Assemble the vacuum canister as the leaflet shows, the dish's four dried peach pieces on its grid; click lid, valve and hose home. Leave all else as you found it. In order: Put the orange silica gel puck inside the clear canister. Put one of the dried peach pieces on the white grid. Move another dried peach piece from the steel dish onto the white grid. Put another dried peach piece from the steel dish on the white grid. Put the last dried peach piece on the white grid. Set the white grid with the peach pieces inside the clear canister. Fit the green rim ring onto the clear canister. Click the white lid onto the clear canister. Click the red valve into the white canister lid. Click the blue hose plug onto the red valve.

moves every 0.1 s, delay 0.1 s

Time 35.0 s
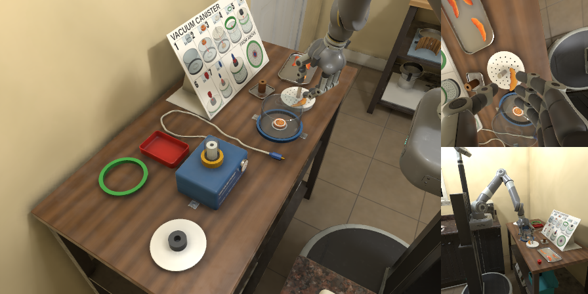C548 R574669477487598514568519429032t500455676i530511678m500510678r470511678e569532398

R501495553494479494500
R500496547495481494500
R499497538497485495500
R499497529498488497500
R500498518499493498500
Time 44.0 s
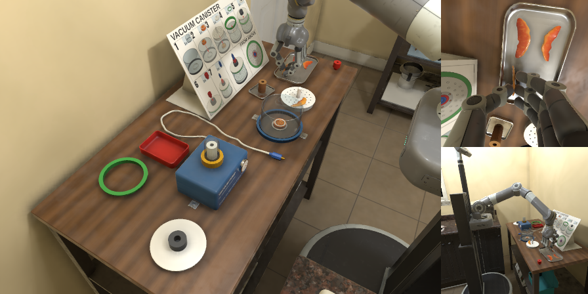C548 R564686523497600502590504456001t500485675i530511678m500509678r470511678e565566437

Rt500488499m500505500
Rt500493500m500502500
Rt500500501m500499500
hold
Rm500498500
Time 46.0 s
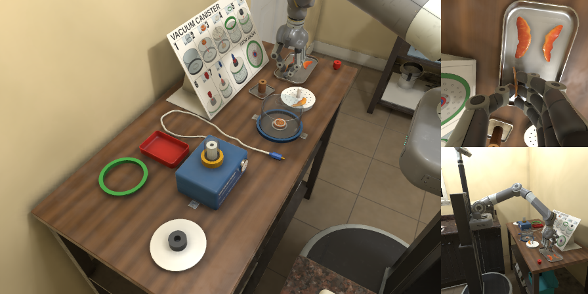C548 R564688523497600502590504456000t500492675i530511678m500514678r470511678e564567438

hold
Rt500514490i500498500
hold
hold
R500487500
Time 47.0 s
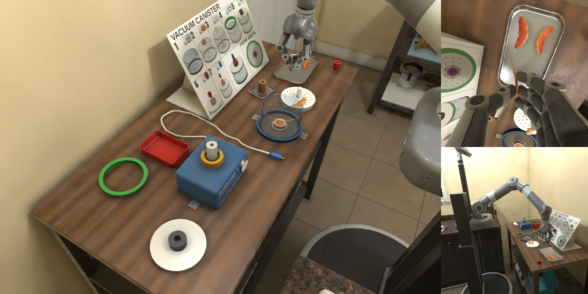C548 R568671510486599504597514483000t500492673i530511679m500514677r470511678e572547430

R519481454500471510500
R520486450499469511500
R518492452498470511500e538471500
R515499458497473509500e528484505
R512504465496477507500
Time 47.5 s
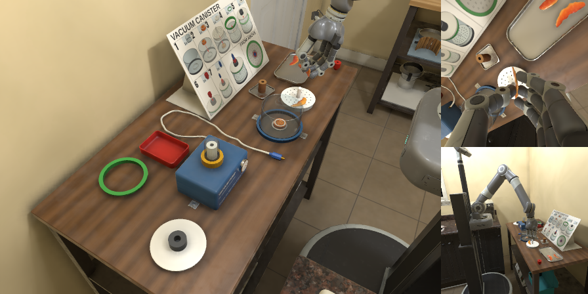C548 R577666487470595492590531531000t500492673i530511679m500514677r470511678e593526428

R510504473496482506500
R507503483497489504500
R503501493498495501500
hold
hold
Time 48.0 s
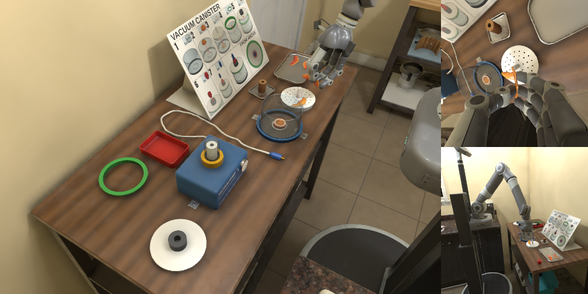C548 R579667479467593483581537545000t500493673i530511679m500514677r470511678e597525430

hold
hold
R497512503
R495522505
R496525505
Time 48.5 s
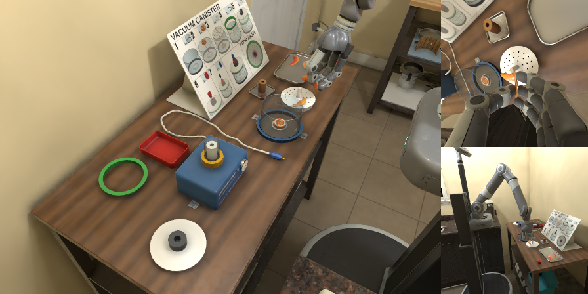C548 R578672480467593482581537545000t500493673i530511679m500514677r470511678e595529433

R498522502
R499519500
R499516500
R500512501
R501509500
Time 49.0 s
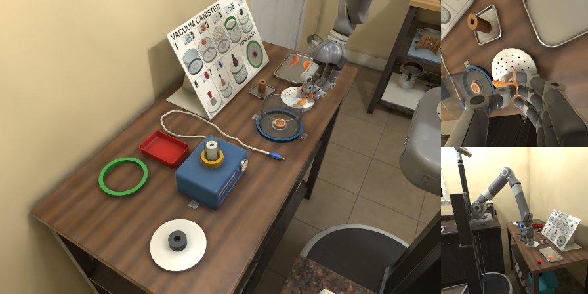C548 R577682481467593482581537545000t500493673i530511679m500514677r470511678e592535439

hold
R500501500
hold
hold
Rt500489502i500500499m500495501
Rt500485502m500493501
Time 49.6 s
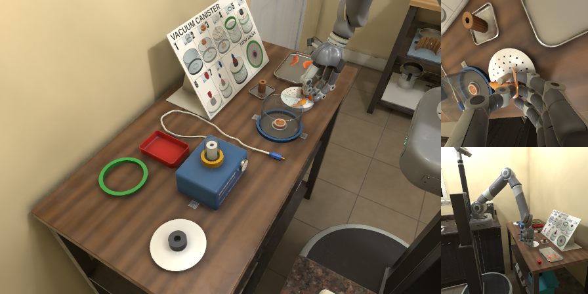C548 R578683481467593482581537545000t500490674i530510678m500513678r470511678e592536440

Rt500486501i500500499
Rt500487499m500493500
Rt500484500m500499500
Rt500482501m500503499
Rt500481501
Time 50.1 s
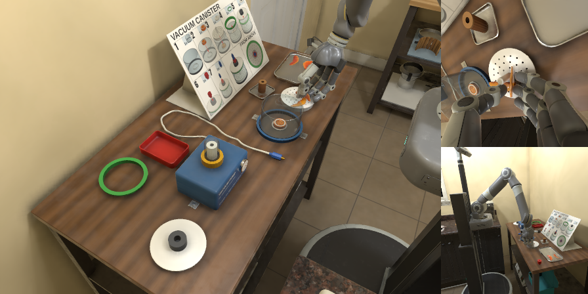C548 R578683481467593483581537545016t500468675i530510677m500507678r470511678e592536440

Rt500487501i500500501m500503500
hold
Rt500497500
Rt500499500
hold
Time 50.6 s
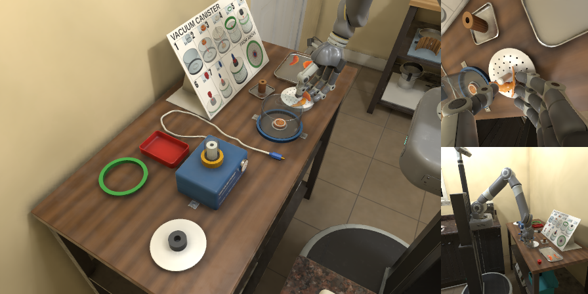C548 R578683481467593483581537545031t500455676i530510678m500510678r470511678e592536440

hold
R506499503
R512499506501500499500
R515497509502500496500
R516494509504500493500
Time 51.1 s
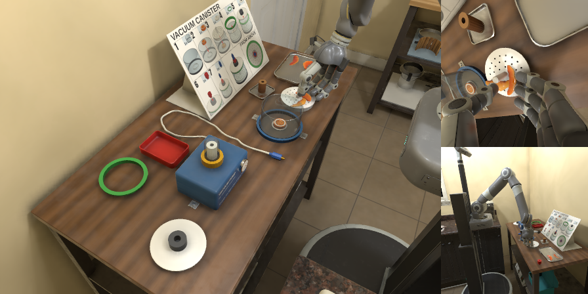C548 R582683483470594484582534546031t500455676i530510678m500510678r470511678e593536440

R514484507504500493500
R511473508503502495500
R502470519501510497500
R492474531500520498500
R484483543500529498500
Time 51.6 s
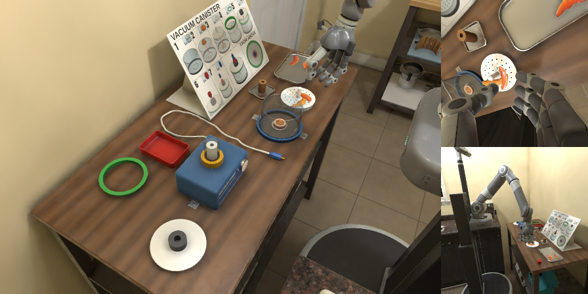C548 R585670493476597492591526533031t500455676i530510678m500510678r470511678e592530432

R481492551500535498500
R480496552500536498500
R481497549501533499500
R484497542501529499500
R486497536501525499500
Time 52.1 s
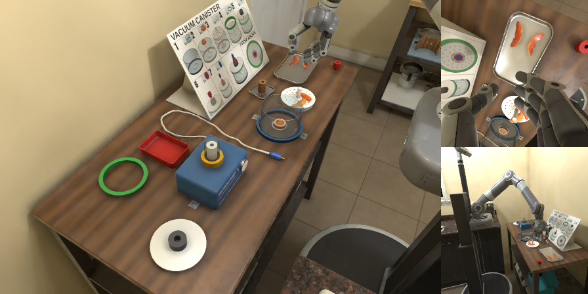C548 R575667519479598506594522473031t500455676i530510678m500510678r470511678e579543435

R488498530501521499500
R491499523500516500500
R496500512501508500500
R499500504
hold
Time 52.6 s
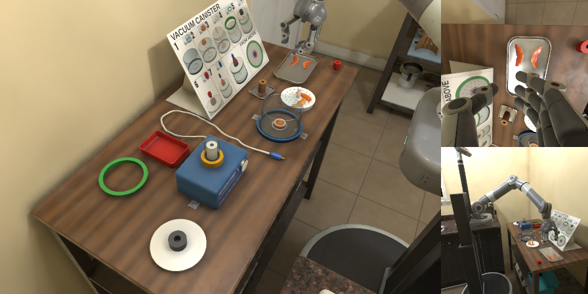C548 R572666530482598511585521451031t500455676i530510678m500510678r470511678e574550437

R500500499500500500500
hold
hold
R505508508
R511518517
R515525522
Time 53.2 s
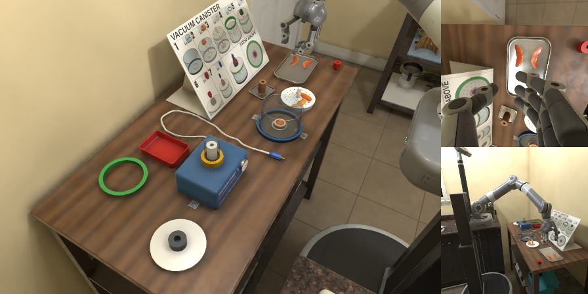C548 R574670533482598511585521451031t500455676i530510678m500510678r470511678e575554441

R516526523
R513525518
R509523513
R505520507
R501517502e498513505
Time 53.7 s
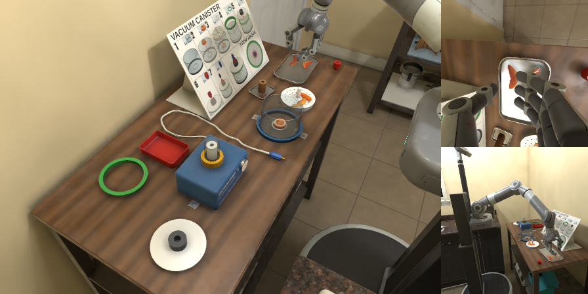C548 R580682542482598510585521451031t500455676i530510678m500510678r470511678e579565451

R500514500
R500510500
hold
hold
hold
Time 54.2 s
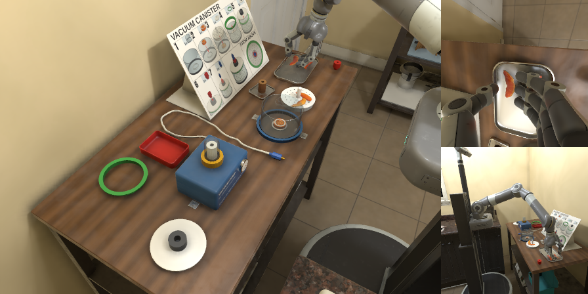C548 R580688542482598511585521451031t500455676i530510678m500510678r470511678e578568452

R500500500
R499500501
R496500503
R492500504
R490500505
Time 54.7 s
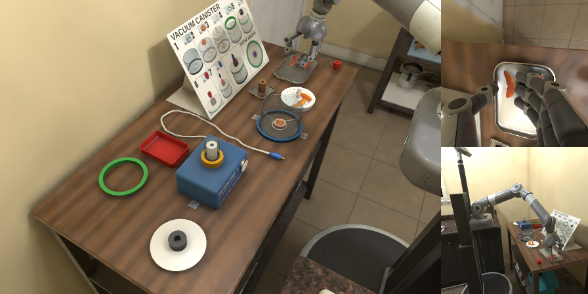C548 R579688543482598511585521451031t500455676i530510678m500510678r470511678e577569452

R490500505m500501500
R491500505
R491500505
R491498505500500501500
R492496505501500502500m500499500
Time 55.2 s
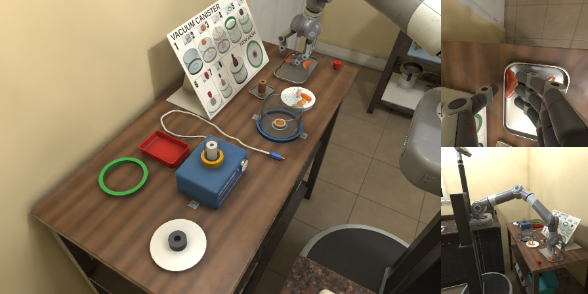C548 R573688546482598511585521451033t500455676i530510678m500511678r470511678e577572453

R493494504502500503500
R494493503502500504500m500498500
R495493503503500505500m500497500
R496494504504500506500
R496496502504500506500m500499499
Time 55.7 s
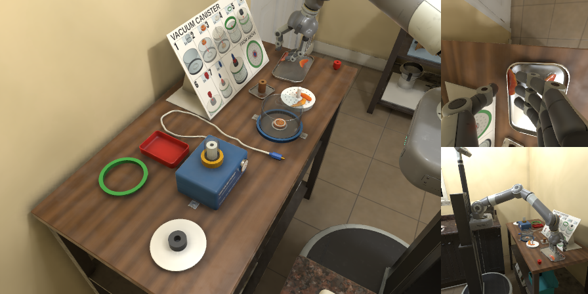C548 R570685548475596515583529452031t500455676i530510678m500510678r470511678e579568453

R496496501504500507500
R497497501504500507500m500501499
R499499501503500507500m500503500
R500500501502500504500
Rm500502501
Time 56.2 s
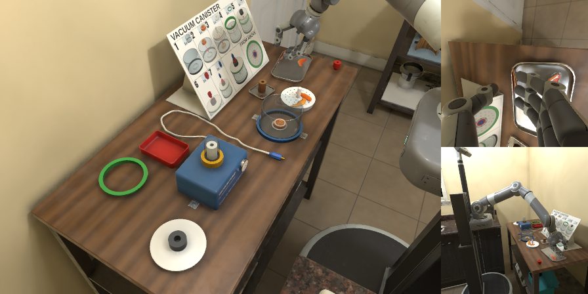C548 R568683549464591521579542454032t500455676i530510678m500511677r470511678e583564454

R500501499m500500501
R500503499499500498500m500499501
R501506499497500495500m500498501
R500507499495500493500m500497500
R500507500495500491500
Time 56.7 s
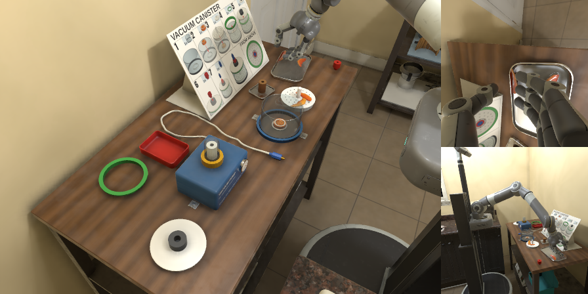C548 R569685548468593519580537453032t500455676i530510678m500511679r470511678e580567454

R499506501495500490500m500498499
R499504500496500493500m500499499
Rm500501499
R501500500m500503499
hold
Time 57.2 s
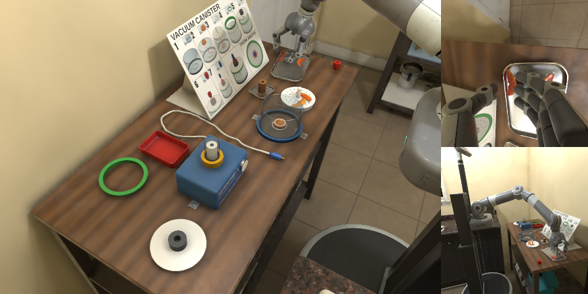C548 R568687548479597512584525451031t500455676i530510678m500509678r470511678e577572454

Rt500508500m500501500
Rt500513503m500500501
Rt500514502
Rt500515501
Rt500518498
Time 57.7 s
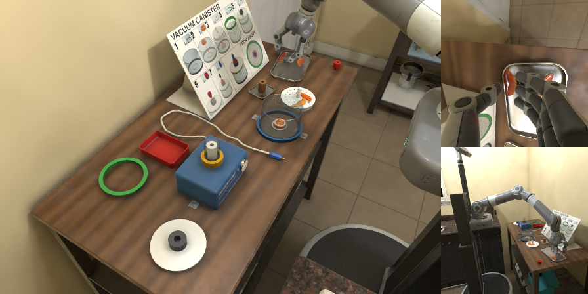C548 R569687548479597512584525452021t500467678i530510678m500511678r470511678e577572454

Rt500518498
Rt500515497
hold
hold
hold
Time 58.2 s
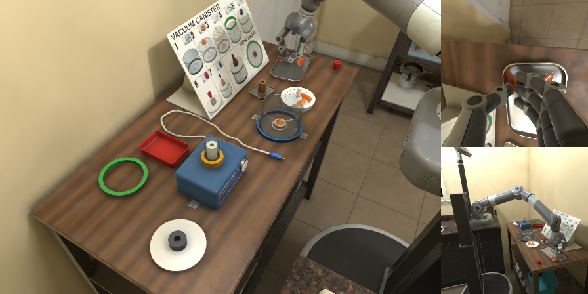C548 R569687548479597512584525452000t500488675i530510678m500511678r470511678e577572454

Rt500486501
Rt500485501
Rt500485501
Rt500484501
Rt500483500
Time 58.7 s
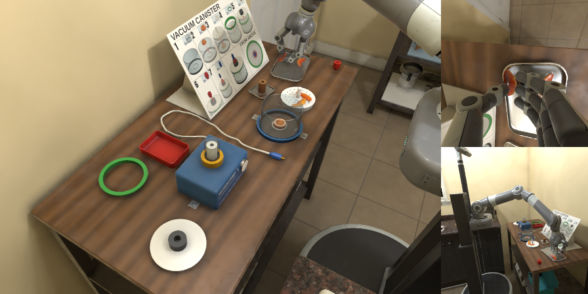C548 R569687548479597512584525452014t500474676i530510678m500511678r470511678e577572454

Rt500484500
hold
hold
hold
hold
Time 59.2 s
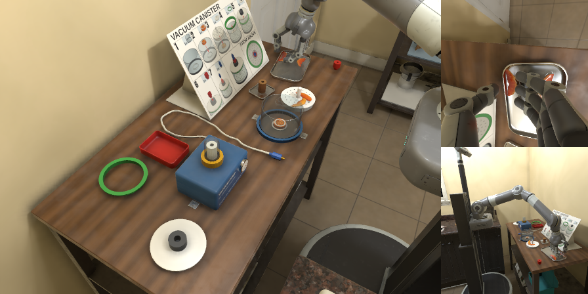C548 R569687548479597512584525452031t500456676i530510678m500511678r470511678e577572454

R502500500500497499500
R503500501499493498500
R503500501499493498500
R503500501499494498500
R502502500499496499500
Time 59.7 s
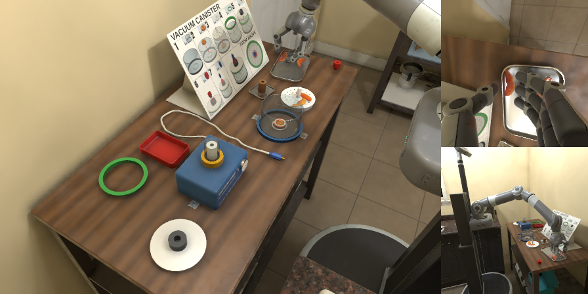C548 R570687549481598509589521460032t500456676i530510678m500511678r470511678e579573455

R502503500500498500500
R501503500500499500500
hold
Ri500501500
hold
Ri500502499
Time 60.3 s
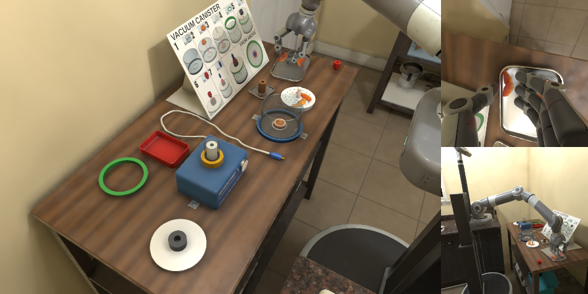C548 R571688549481598508590521461031t500456676i530511678m500510678r470511678e579574456

hold
R501501499i500501500
R505501497500502500500i500500501
R506501496500503500500i500499501
Rm500502501r500501501
Rm500503502r500501502
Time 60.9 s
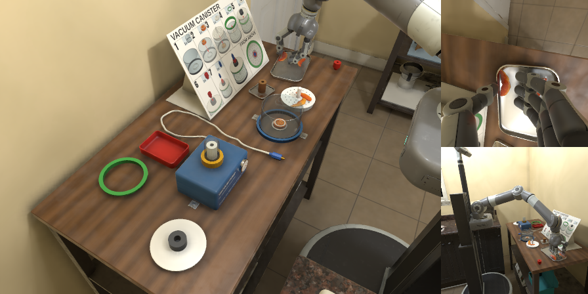C548 R572689547481598509589521459030t500456676i530510678m500510678r470510678e579573455

R500500500i500501502r500502502
R494498502499499497500i500501501m500504502
R486495504497497493500m500504501r500503501
R485495504495497490500i500500499m500501500r500501500
R492498503495499488500m500498499r500499499
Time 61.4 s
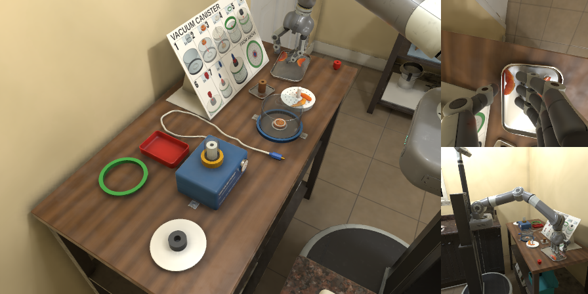C548 R568687548490599504591511461034t500456676i530511679m500514680r470512679e577578455

R497500502496500489500
Rm500498499
hold
hold
R500501499498500496500
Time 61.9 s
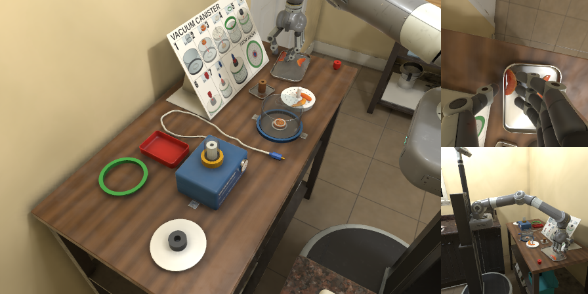C548 R568687549499600501592501461032t500456676i530511678m500511678r470511679e576584456

R500503499497500493500
R501503499498500494500
R504501498498501497500
R508500496499503499500
R512501494500504499500
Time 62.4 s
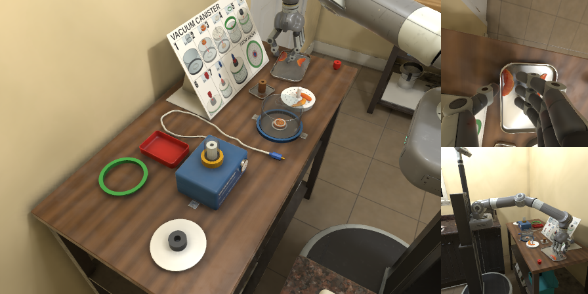C548 R570688548507600496591492459032t500456676i530511678m500511678r470511679e576588457

R513500492500505500500t500499500
R513499492500505500500t500499499
R513500493500505500500
R511500494500504500500
R507500495500503499500
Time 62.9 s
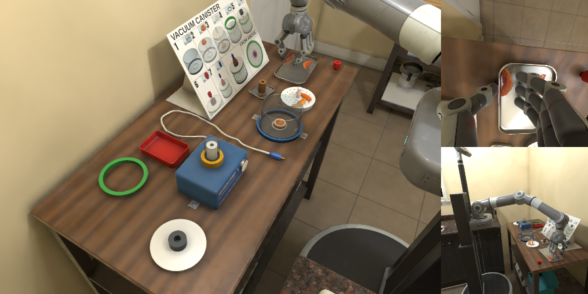C548 R576688544507600496587492451033t500454675i530511678m500511678r470511679e574583454

R502500498500501501500t500501500
R500500500503500507500
R501498500507500512500
R503496498509500515500
R506496497509500515500
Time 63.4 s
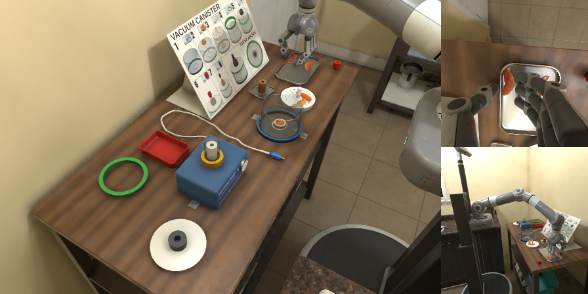C548 R577687543491600505586510450033t500455675i530511678m500511678r470511679e576573452

R505498498506500509500
R502499499
hold
hold
R501499500
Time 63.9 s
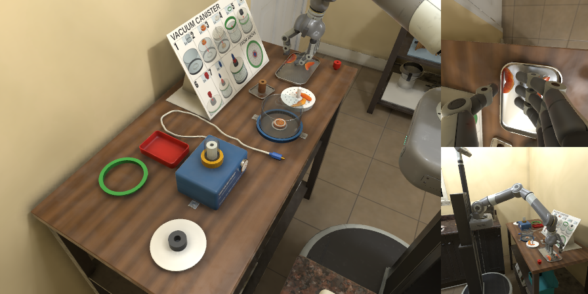C548 R578687543484598510585519451032t500455675i530511678m500511678r470511679e578568452

hold
hold
hold
R501499500
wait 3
R501503501500501501500
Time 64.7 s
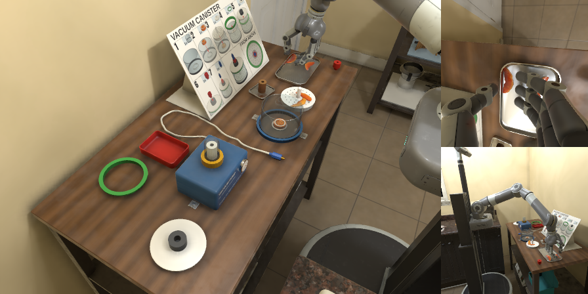C548 R578686543484598510585519451032t500455675i530511678m500511678r470511679e578568452

R501505503500502502500
R500504503500502502500
R497503502
R494502503
R492500504
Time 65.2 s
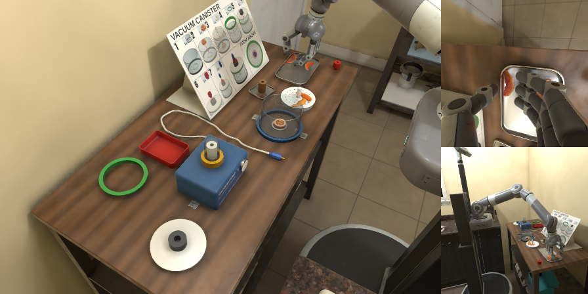C548 R577688544482598510583521449032t500455675i530511678m500511678r470511678e579569454

R492498505m500499500
R492496505501500502500
R493494504502500503500
R494492504503500504500m500499499
R494493503503500505500m500498499
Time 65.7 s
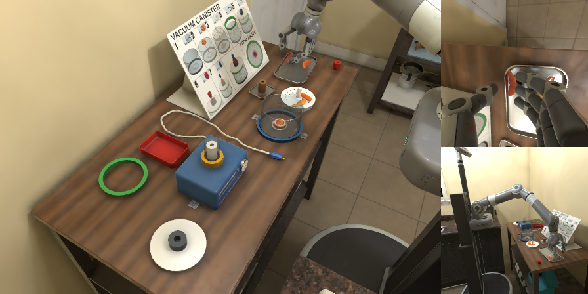C548 R573686547478597513583525450032t500455675i530511678m500511678r470511678e579569454

R495494502503500505500m500498499
R497494503504500506500m500499499
R497496502504500507500
R498498501504500507500m500501500
R499499501504500507500m500502501
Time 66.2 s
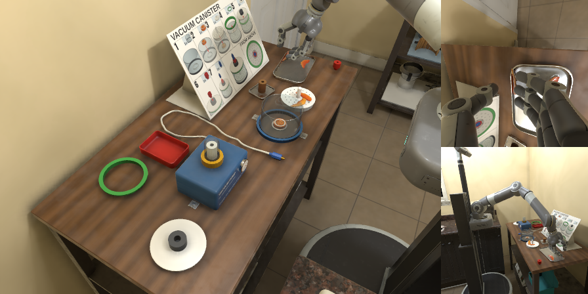C548 R571683548467592519579538452030t500455675i530511678m500509677r470511678e583563454

R500499500m500502502
Rm500503502
R499500500m500501501
hold
Rm500498500
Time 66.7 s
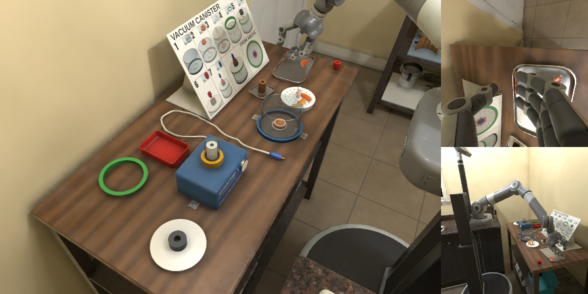C548 R571683548464591521577542453033t500455675i530511678m500512679r470511678e585562455

Rm500498499
Rm500497498
R500501500m500498498
Rm500500499
Rm500502501
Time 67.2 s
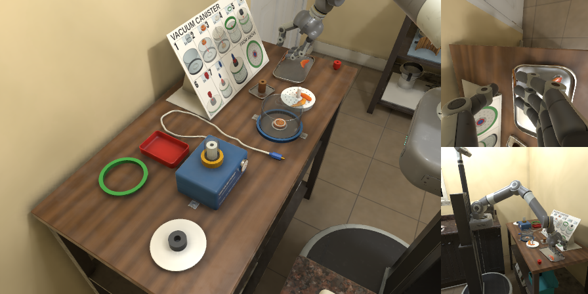C548 R571683548464591521577542453030t500455675i530511678m500508677r470511678e585562455

hold
hold
Rm500502502
R499500501m500503502
R498499501
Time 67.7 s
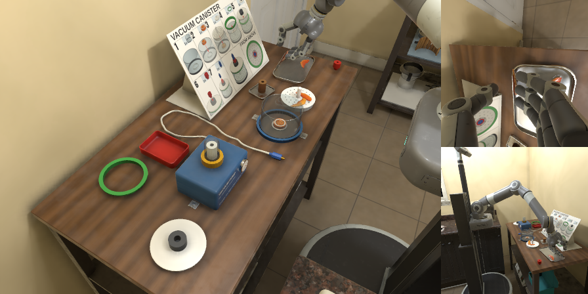C548 R570683549464591521577542453033t500455675i530511678m500512679r470511678e585562455

R497499501m500501500
R497499502m500499499
R497499502m500498499
Rm500497498
Rm500499499
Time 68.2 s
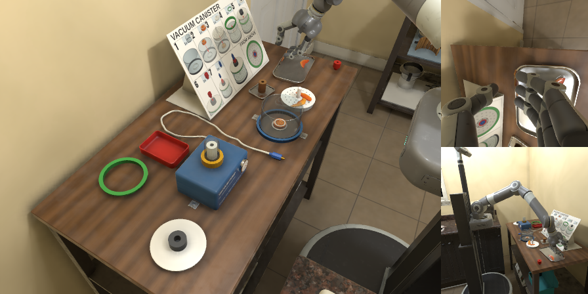C548 R569683549464591521577542453032t500455675i530511678m500511678r470511678e584563455

hold
R500500500
hold
hold
R500501500500498499500
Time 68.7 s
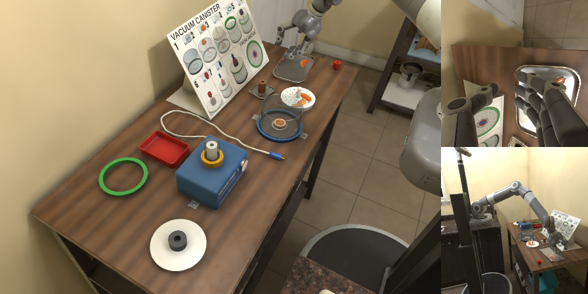C548 R569683549464591521577542453032t500455675i530511678m500510678r470511678e584563455

R500503500499497498500
R500506500498496496500
R500509500496495493500
R499510500495495490500
R498508501495496489500
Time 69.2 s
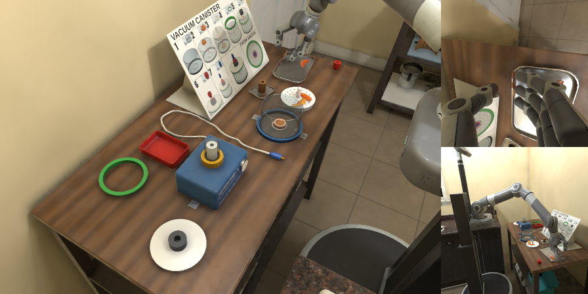C548 R569687549472595513585531457032t500455675i530511678m500510678r470511678e582569456

R498505500497498493500
hold
hold
hold
hold
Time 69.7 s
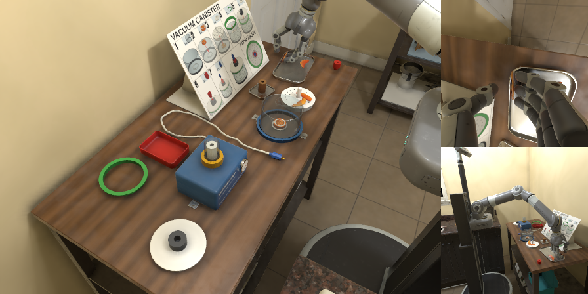C548 R569688549478597510587524458032t500455675i530511678m500510678r470511678e580573456

hold
hold
Rt500516501
Rt500513503
Rt500514502
Rt500516500
